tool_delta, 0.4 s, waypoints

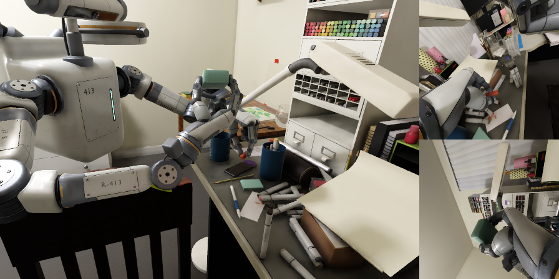R 15 90 525, -6 -76 64, 99 0 10, 46, tips 15 15 124, 24 76 125, 6 77 126, -10 42 56, -22 42 51. L 105 291 599, 10 95 -30, -81 25 53, 0, tips 15 -37 124, 16 -59 126, 6 -45 63, -10 -43 56, -22 -42 51. Camera 1247, 1 39 92, 100 -3 0

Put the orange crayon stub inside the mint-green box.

R500500500500500500485t502529493i499484497m499485495r500500500l501499500 L517509391503502540499t501489496i502510496m500500500r500501500l501500501
